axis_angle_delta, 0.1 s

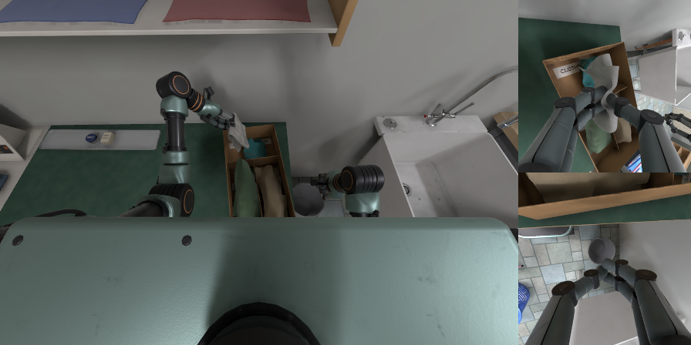R 325 -233 157, 25 5 -97, 97 0 25, 0, tips 0 -4 145, 12 5 146, -12 4 146. L 559 113 230, 14 -54 -83, -21 -84 51, 0, tips 0 10 145, 12 -4 147, -12 -4 147. Base. Head 0 66. Camera 112 0 770, 41 0 -91, 0 -100 0

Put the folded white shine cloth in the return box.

right position: 0.0 0.0 0.0; gripper: 0.0; thumb: 0.0 0.2 0.0; index: 0.0 -0.1 0.0; middle: 0.0 -0.1 -0.1
left position: 0.3 -2.0 -0.2; rotation: -0.43 0.49 0.76 9.3; thumb: 0.0 -2.4 -1.3; index: 0.0 2.0 -1.1; middle: 0.0 2.1 -1.2
base: 0.0 0.0 0.0
